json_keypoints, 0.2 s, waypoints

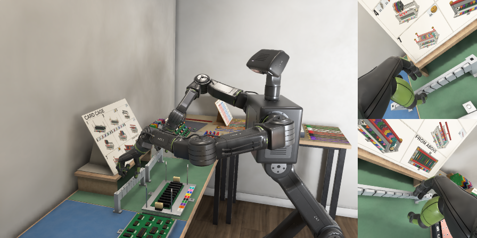R 510 -233 116, -9 -8 -99, 78 -63 -1, 40, tips 15 20 124, 24 74 126, 7 74 125, -10 40 66, -21 39 59. L 629 79 113, 0 1 -100, -96 28 0, 39, tips 15 -20 124, 24 -73 125, 6 -74 125, -10 -40 66, -21 -39 59. Base. Camera 401 1322 702, 1 -97 -26, -100 -2 2
{"right": {"points": [520.0, -222.5, 235.3, 486.6, -213.9, 116.5, 532.8, -251.4, 115.7], "thumb": [14.8, 19.6, 123.9], "index": [23.5, 74.3, 125.6], "middle": [6.8, 74.0, 125.5], "ring": [-9.8, 40.2, 65.9], "little": [-20.9, 38.7, 59.3]}, "left": {"points": [628.4, 78.2, 233.0, 600.8, 87.3, 112.9, 657.2, 71.1, 113.1], "thumb": [14.9, -19.7, 124.2], "index": [23.7, -73.2, 125.2], "middle": [6.2, -73.6, 125.5], "ring": [-9.8, -40.4, 65.7], "little": [-21.0, -39.2, 59.3]}, "base": [0.0, 0.0, 0.000]}

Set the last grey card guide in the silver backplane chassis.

{"right": {"points": [519.7, -222.8, 235.4, 486.6, -214.2, 116.6, 532.4, -251.4, 115.8], "thumb": [14.7, 19.7, 123.9], "index": [23.6, 73.7, 125.9], "middle": [6.8, 73.9, 125.5], "ring": [-9.8, 40.2, 66.0], "little": [-20.6, 38.6, 59.2]}, "left": {"points": [623.9, 77.2, 222.8, 600.5, 83.9, 102.6, 649.1, 69.9, 103.0], "thumb": [14.9, -24.0, 124.2], "index": [23.7, -69.0, 125.2], "middle": [6.2, -69.4, 125.4], "ring": [-9.8, -40.4, 65.0], "little": [-21.5, -39.3, 58.5]}}
